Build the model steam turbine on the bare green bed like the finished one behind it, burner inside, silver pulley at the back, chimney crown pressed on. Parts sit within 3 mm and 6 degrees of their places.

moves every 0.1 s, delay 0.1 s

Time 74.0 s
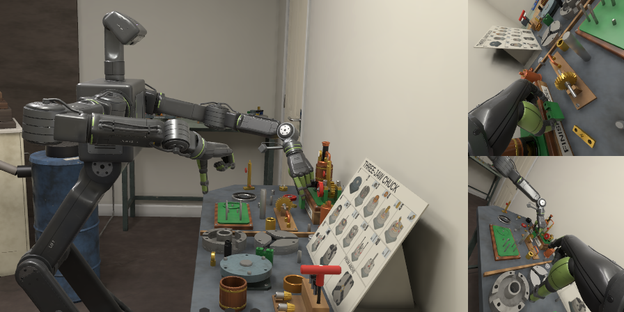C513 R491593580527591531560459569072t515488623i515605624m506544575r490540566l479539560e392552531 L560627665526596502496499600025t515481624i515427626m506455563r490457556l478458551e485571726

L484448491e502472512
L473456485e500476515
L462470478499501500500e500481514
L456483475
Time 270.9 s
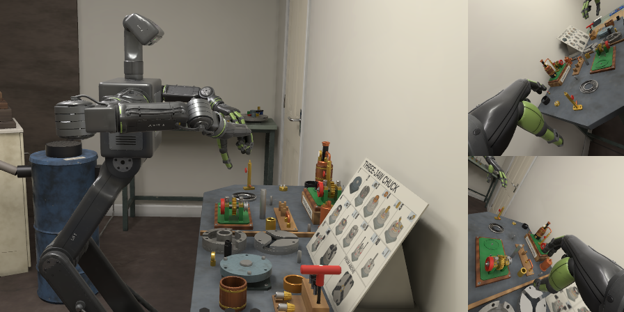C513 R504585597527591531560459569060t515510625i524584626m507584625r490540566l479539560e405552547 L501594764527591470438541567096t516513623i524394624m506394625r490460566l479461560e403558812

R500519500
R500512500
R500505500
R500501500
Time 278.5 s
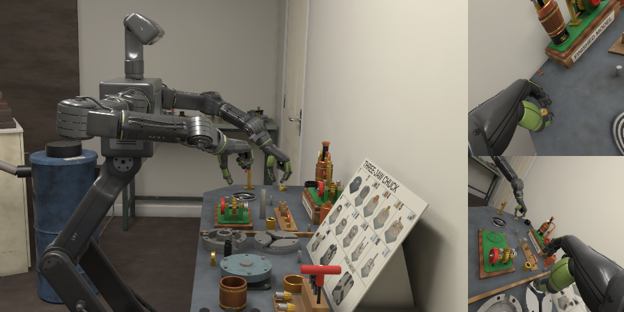C513 R504594597527591530560459569060t515510625i524584626m507584625r490540566l479539560e406552547 L545631722500600500403500525014t515467623i523439625m506437624r490458558l478459553e477567790

L466495456499500501500t500499501i500503500m500504500
L476496470t500495500i500505500m500505500e511502486
Lt500494500i500506500m500505500
L498499500t500495500m500504500
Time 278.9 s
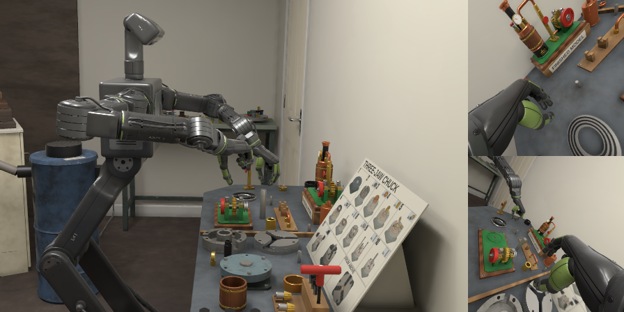C513 R504594596527591530560459569060t515510625i524584626m507584625r490540566l479539560e406552547 L534630706500600500403500525009t515466624i524442625m506442625r490460566l478461559e482569784

Lt500495500i500506500m500505500
Lt500495500m500505500
Lt500495500
Lt500497499i499503499
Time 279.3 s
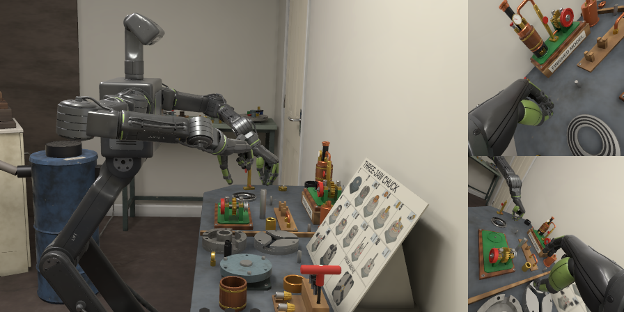C513 R504594597527591530560459569060t515510625i524584626m507584625r490540566l479539560e406552547 L534630707499600499403500525000t515460625i524448626m506448625r490460566l478461559e482569784

Lt501492497i499505498m500503498r500500498l501499499
Lt501489496i498506498m499505497r500500497l501499497
Lt500496499i499502499m500502499
Lr500500497
L499498501l500500498
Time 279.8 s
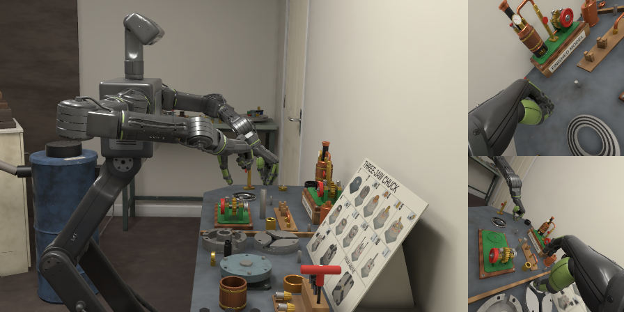C513 R504594596527591530560459569060t515510625i524584626m507584625r490540566l479539560e406552547 L534630706499600499403500525000t515458624i524450625m506449625r490460564l479460557e482569784

L499490502t500502500i501496501m500496501l500500499
L501481504t500514501i501485502m500489501r500500502l500500502
L509482515t500521501i501478501m501477501l500501503
L519491528t500522500i500480500m500482500
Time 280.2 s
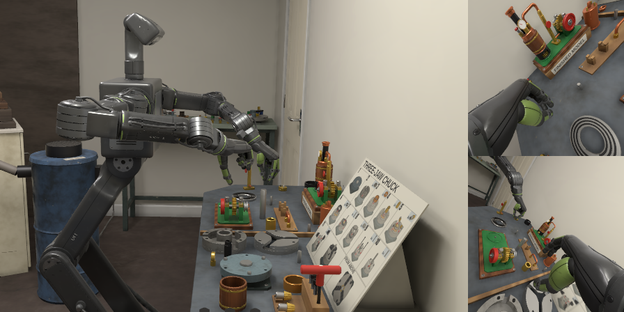C513 R504594596527591530560459569060t515510625i524584626m507584625r490540566l479539560e406552547 L534625707499600499403500525008t515465625i524441627m507442626r491460563l479460557e482567784

L526499536i499487498m500485499r500500502l500500502
L528505539501500499500i499493499m499493499
L525507537e492497509
L522507532
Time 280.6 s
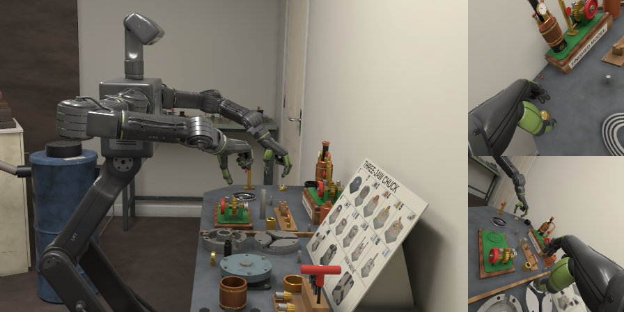C513 R504594597527591530560459569060t515510625i524584626m507584625r490540566l479539560e406552547 L545626723500600500403500525043t515482624i524424625m506424625r491460566l479461559e477565790

L517509524
L510513516
L504513509
L501509504
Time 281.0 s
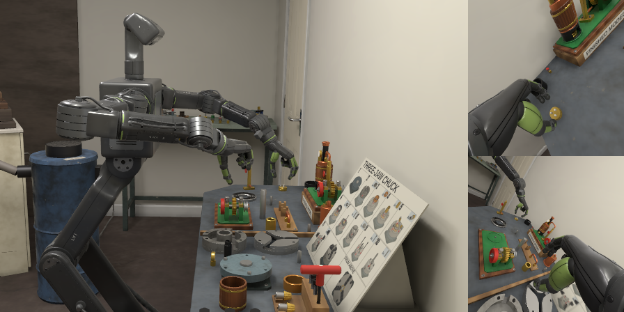C513 R504594597527591530560459569060t515510625i524584626m507584625r490540566l479539560e406552547 L551630732500600500403499525045t515483624i524423625m506423625r491460566l479461559e475565791

L499505500
L499501500
hold
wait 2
L499506501
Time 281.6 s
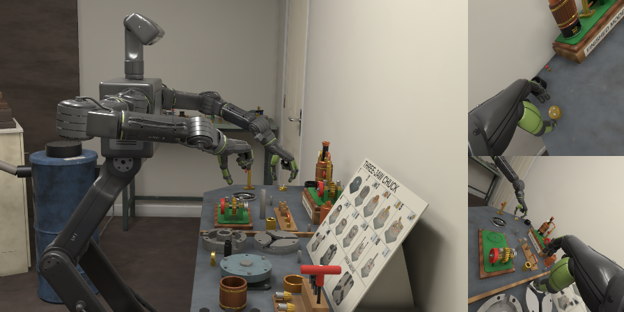C513 R504594596527591530560459569060t515510625i524584626m507584625r490540566l479539560e406552547 L551632732500600500403500525045t515483624i524423625m506423625r491460566l479461559e475567791

L500512502500500499500
L500515502
L499513502
L499509501
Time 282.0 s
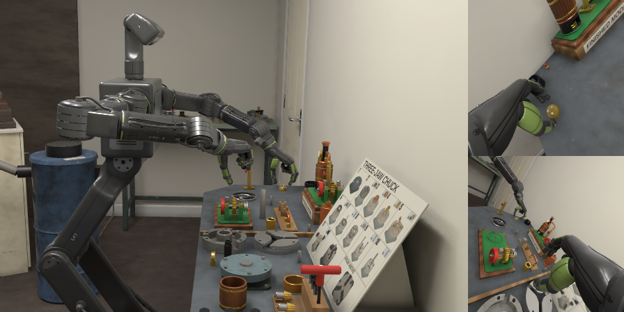C513 R504594596527591530560459569060t515510625i524584626m507584625r490540566l479539560e406552547 L552637733500600501403500525045t515483624i524423625m506423625r491460566l479461559e475569791

L499505501
L499502500
hold
L499499501
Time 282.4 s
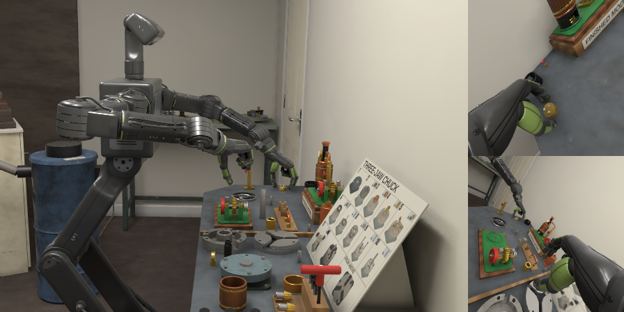C513 R504594597527591530560459569060t515510625i524584626m507584625r490540566l479539560e406552547 L552640733500600501403500525045t515483624i524423625m506423625r491460566l479461559e475571790

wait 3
Lt500494500i500505500m500505500
hold
Lt500494500i500505500m500505500
Lt500495500i500505500m500505500
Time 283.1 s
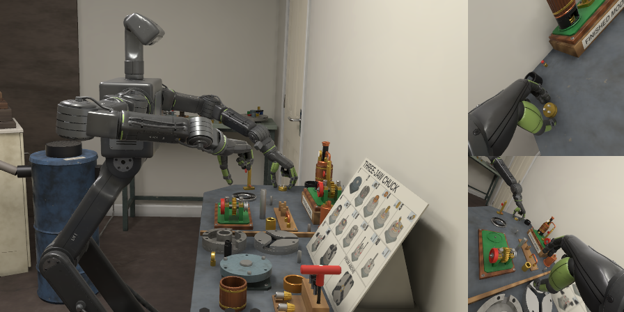C513 R504594596527591530560459569060t515510625i524584626m507584625r490540566l479539560e406552547 L552640733501600501403500525037t515479624i524427625m506427625r491460566l479461559e475571790

Lt500496500i500505500m500505500
Lt500496500i500505500m500505500
Lt500495500i500505500m500502500
Lt500497499i500502499
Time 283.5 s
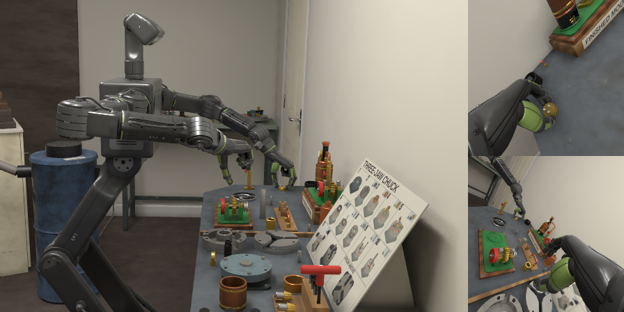C513 R504594596527591530560459569060t515510625i524584626m507584625r490540566l479539560e406552547 L552640733501600501403500525028t515475625i524432626m506432626r491460566l479461559e475571790

Lt501493498i500503499m500503499r499500499l500500499
Lt501493498r500500497l500500497
Lt501492498i499504499m500505498
Lr500500497
Lr500500497l501499498
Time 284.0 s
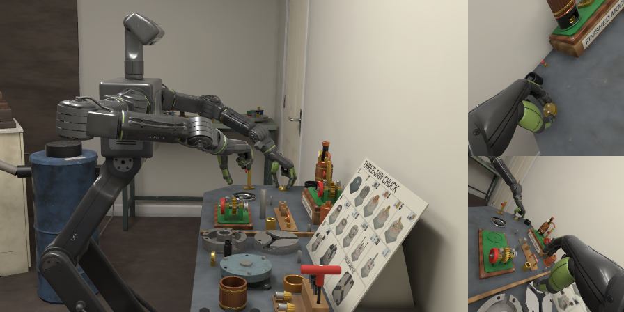C513 R504594596527591530560459569060t515510625i524584626m507584625r490540566l479539560e406552547 L552640733501600501403500525025t515473624i524433625m506432625r490460563l478461557e475571790

Ll501499498
Lm500503499r500499498
L499494500
L497482498
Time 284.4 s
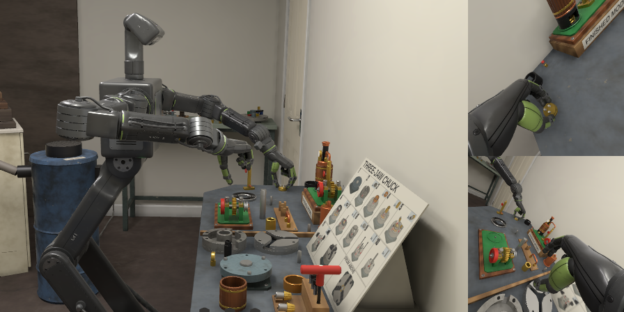C513 R504594596527591530560459569060t515510625i524584626m507584625r490540566l479539560e406552547 L552640733501600501403500525025t515473624i523433625m506433625r490459560l479460555e475571790

L490477488t500496499m500503499r499499499l500500499e502488501
L478480473t500497500i500502500m500502500
L470487461t500497500m500502500r500499498l500499498
L467491457500499501500t499501502i501502501m500502501r500501507l500501506
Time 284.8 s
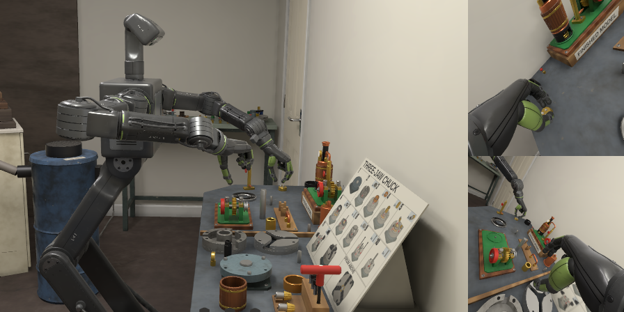C513 R504594597527591530560459569060t515510625i524584626m507584625r490540566l479539560e406552547 L546632725501600500403501525014t516466623i523437624m506436624r490458559l479460554e476567791

L466494455t499501502i501502501m500502501
L465494455t499500501i501503501m500503501
L474496468t500496500i500505500m500504500e512503484
Lt500495500i500505500m500504500e506499492
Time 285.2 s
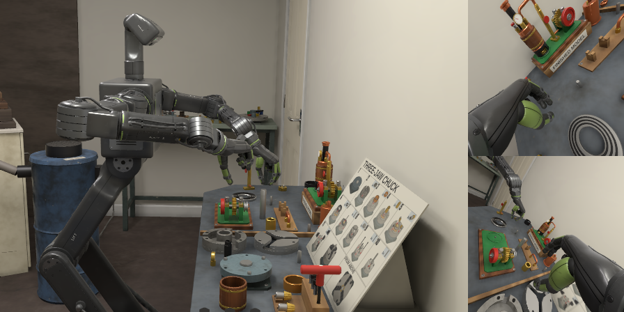C513 R504594596527591530560459569060t515510625i524584626m507584625r490540566l479539560e406552547 L532629705500600500403500524012t515466624i524440626m506439625r490459566l478461560e481570784

Li500506500m500505500
L499500502t500496500i500505500m500504500
Lt500495500i500506500m500505500
Lm500505500
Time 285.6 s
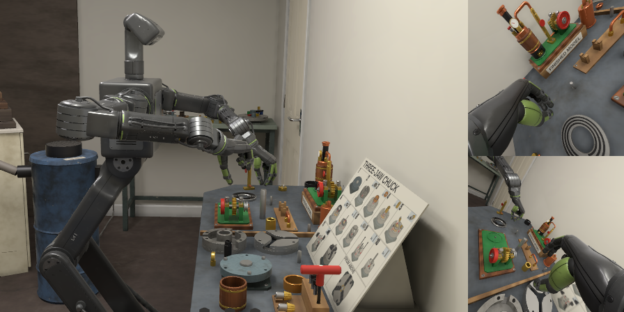C513 R504594597527591530560459569060t515510625i524584626m507584625r490540566l479539560e406552547 L531629704500600501403500524000t515461624i524446626m506445625r490459566l478461560e483570782

Li500502499m500502500
Lt500495498i499504498m500502499r500500499l501500499
Lt501490497i498505498m500503498r500500497l501500497
Lt501491497
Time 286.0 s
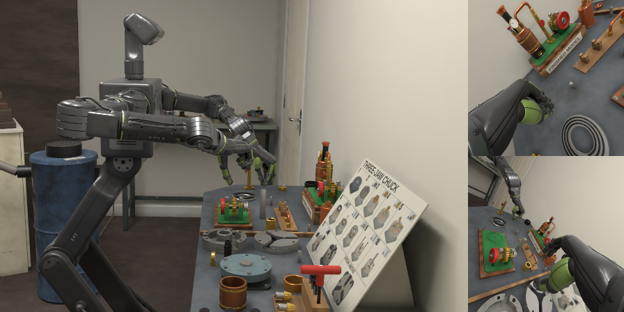C513 R504594596527591530560459569060t515510625i524584626m507584625r490540566l479539560e406552547 L531629704500600501403500524000t515458624i524449625m506448625r490459566l479461559e483570782

Lt501496499i499502500m500501500r500500497
L499498501r500500498l500500498
L500490502t500502500i500498500m500497500l500500499
L501480504500501500500t500514501i501488501m500488500r500500501l500500501
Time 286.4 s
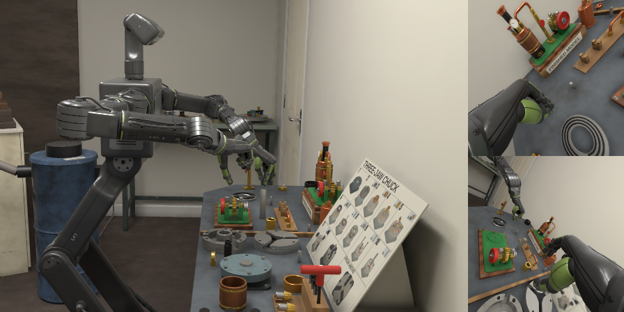C513 R504594596527591530560459569060t515510625i524584626m507584625r490540566l479539560e406552547 L531629704500600501403500524000t515457624i524449626m506448625r490460563l479461556e483570782

L510482515500504500500t500523501i501479501m500483501r500500502l500501502
L520492529500508500500t500523500i501477499m500480500l500501503
L528501539500510500500i499484498m500485500r500500502l500500502
L530506542500511499500t500507499i499492499r500500502
